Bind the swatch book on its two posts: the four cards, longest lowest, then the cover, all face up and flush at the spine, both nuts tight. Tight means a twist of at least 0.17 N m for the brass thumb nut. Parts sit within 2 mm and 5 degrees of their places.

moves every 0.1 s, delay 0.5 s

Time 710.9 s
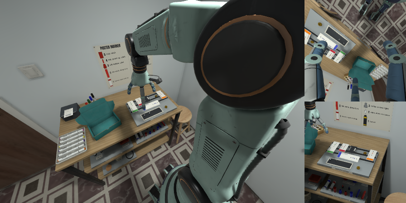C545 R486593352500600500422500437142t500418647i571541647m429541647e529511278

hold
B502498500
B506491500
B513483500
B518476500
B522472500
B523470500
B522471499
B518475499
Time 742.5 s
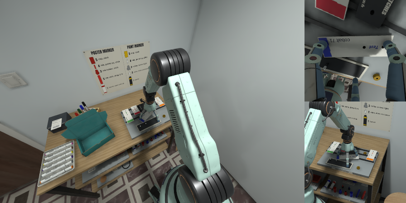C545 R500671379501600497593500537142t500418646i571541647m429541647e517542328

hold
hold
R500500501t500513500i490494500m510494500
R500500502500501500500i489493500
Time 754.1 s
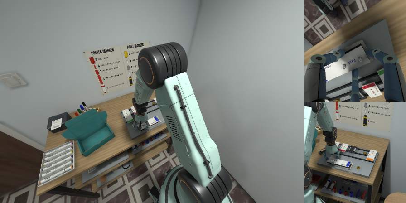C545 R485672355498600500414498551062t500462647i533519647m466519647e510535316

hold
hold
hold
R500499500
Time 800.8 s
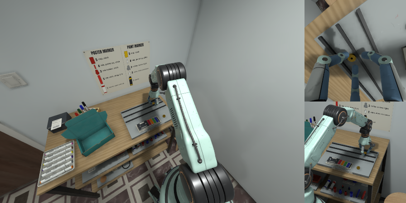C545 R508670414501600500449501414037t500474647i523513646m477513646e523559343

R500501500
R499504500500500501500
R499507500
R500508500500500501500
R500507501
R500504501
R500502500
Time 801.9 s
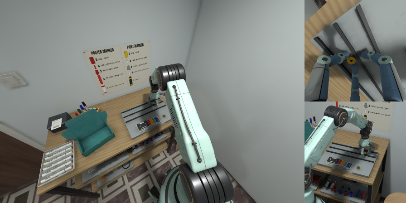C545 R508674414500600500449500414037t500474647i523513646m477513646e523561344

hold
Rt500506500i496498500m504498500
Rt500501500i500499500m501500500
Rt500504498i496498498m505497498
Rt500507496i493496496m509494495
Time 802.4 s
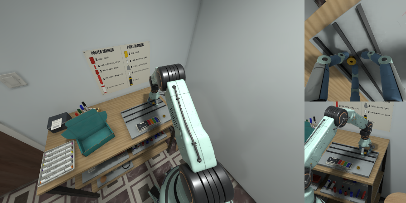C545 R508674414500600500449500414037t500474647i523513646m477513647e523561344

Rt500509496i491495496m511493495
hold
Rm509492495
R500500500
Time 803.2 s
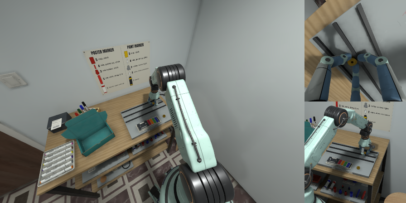C545 R508674414500600500449500414021t500481646i513508643m483512646e523561344

hold
R500499501
Ri496499499m508490495
R499498501
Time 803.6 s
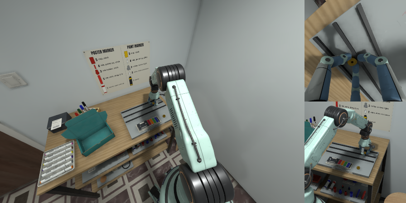C545 R508674415500600500449500414021t500480646i513507643m483512646e523561344

R499497502
R499496502
R500494501500500501500
R500491500i497498498m507489495
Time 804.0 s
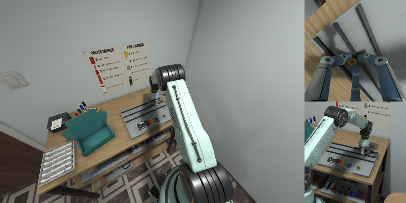C545 R508674415500600500449500414021t500480646i513507643m483512646e523561344

R500490500
R500491500
R500494500
hold
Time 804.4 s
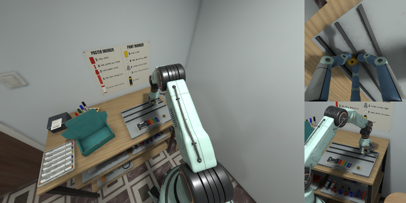C545 R508672415500600500449500414020t500480646i511508644m483511646e523561344

R500499500
hold
hold
hold
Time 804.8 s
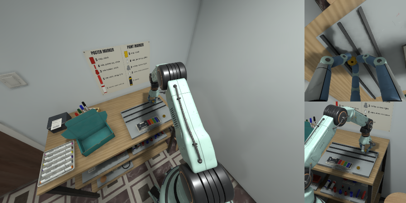C545 R508668415499600500449499414019t500480646i509506642m483511646e523559343

hold
R500499500
R500497499
R499495496500498500500
R497492492500496500500
R493491484500494499500
R489491474500490499500
R485492462499485500500
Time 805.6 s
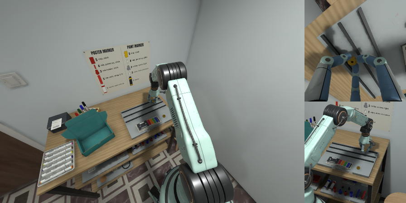C545 R508668415499600500449499414019t500480646i509506642m483511646e523558343

R482494453499482500500
R480497447500480499500
R479499444500478499500t500508497i500499500m506489496
R478499442499477500500
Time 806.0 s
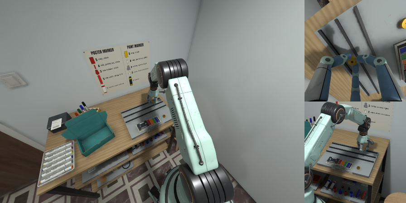C545 R505665410500600500455500411019t500480646i509506642m483511646e522554340

R478499442499477500500
R479500446499479500500
R481502453499482500500
R485504463500485500500
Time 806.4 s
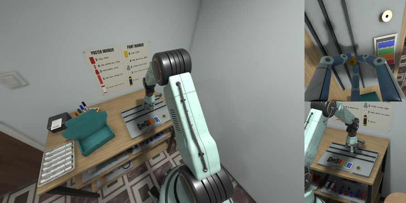C545 R497662389500600500482500402019t500480646i509506642m483511646e519542329

R489505472500489500500
R494505482499493500500
R497504491499497500500
R498503497
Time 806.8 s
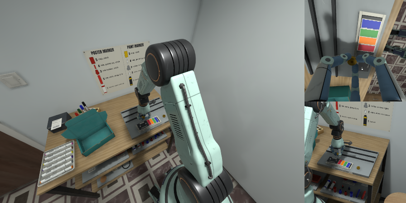C545 R488662365501600500515500401019t500480646i509505642m482510646e515533316

hold
hold
hold
R500500500500499500500
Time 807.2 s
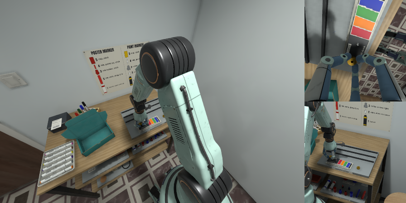C545 R484664354501600500529500404019t500480646i509505642m482510646e512531311

hold
R500500500500500500500
hold
hold
R500500500500499500500
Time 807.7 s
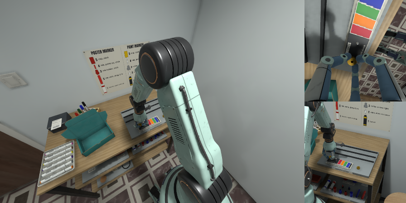C545 R484665353501600500529500404019t500480646i509505642m482510646e512531311

R500501500500497500500
R500502500500496500500
R500502500500495500500
R500503500
R500503500
R500503500500499500500
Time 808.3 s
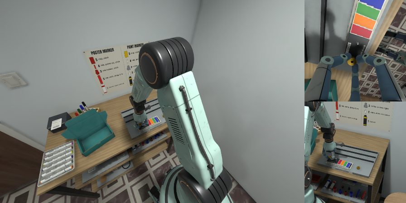C545 R484665353501600500530500405019t500480646i509505642m482510646e512531311

R500503500
hold
R500501500
hold
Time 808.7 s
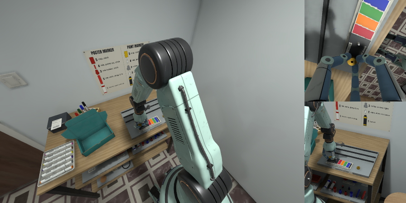C545 R484666353501600500536500407019t500480646i509505642m482510646e511532312

hold
R500501498500522500500
R499501496500544500500
R498501496500551500500
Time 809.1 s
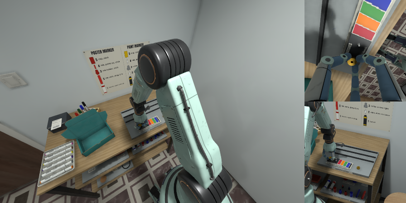C545 R484667353501600500537500407019t500480646i509505642m482510646e511532312

R498501496500552500500
R497501497500553500500
R496501497500553500500
R495501498500553500500
R495501499500553501500
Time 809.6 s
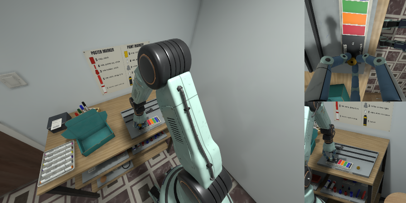C545 R484667352501600500497500400019t500480646i509505642m482510646e511532312

R495501500500552501500
R495501501500552500500
R495501502500553500500
R495501502500553500500
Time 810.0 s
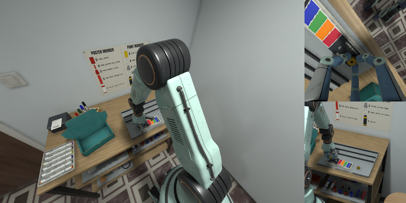C545 R482667351501600500427501432019t500480646i509505642m482510646e510532311

R496501503500552500500
R497501504500553501500
R498501504500553501500
R499501504500552500500
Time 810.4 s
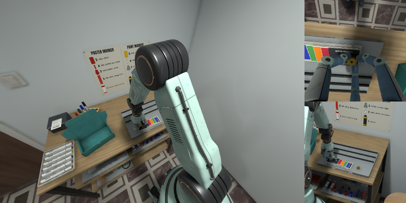C545 R480667351501600500400501502019t500480646i509505642m482510646e509532311

R499501505500551500500
R500501505500552501500
R501501504501553501500
R502500504501553500500
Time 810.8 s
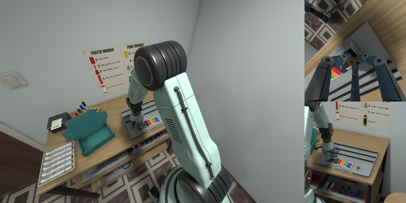C545 R479667353501600500432500573019t500480646i509505642m482510646e509533312

R503500503500552500500
R503501503500552501500
R504501502500552501500
R504501501500552500500
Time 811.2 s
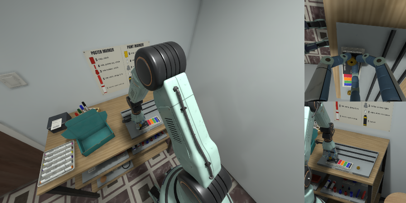C545 R479667355500600500502500600019t500480646i509505642m482510646e509534313

R504501500500552500500
R504501500501553500500
R504500499501552500500
R503500498500552500500
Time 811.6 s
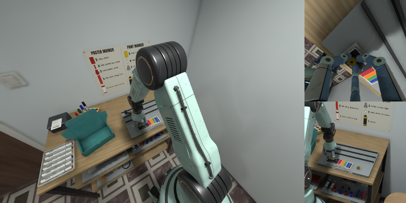C545 R481667356500600500572500569019t500480646i509505642m482510646e509534314

R503501497500553500500
R503501497500550500500
R501500498500531500500
hold
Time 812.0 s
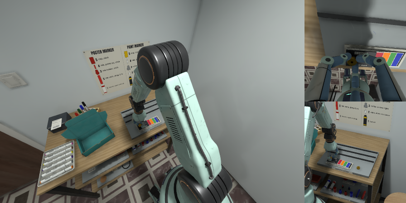C545 R482667356500600500600500499019t500480646i509505642m482511646e510534314

R500501500
hold
Rt500506498m506493497
Rt500502499m502497499
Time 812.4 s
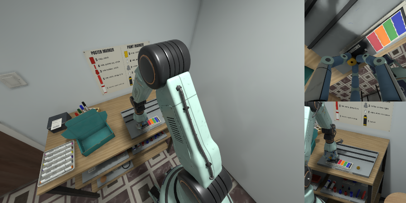C545 R484667355500600500574500432019t500480646i509505642m482510646e511533313

Rt500499500i501501500m499500500
Rt500497500i503502500m497501500
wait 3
Ri504502502
Ri506503503
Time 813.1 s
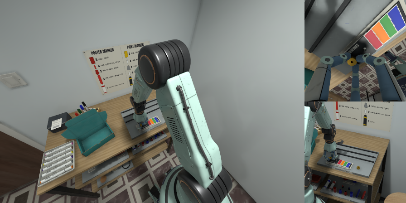C545 R484667355500600500571500430021t500479647i510506642m481512646e511533313

Rt500499500i506504503
Ri505503502
hold
R499500499i502501501
R497499499
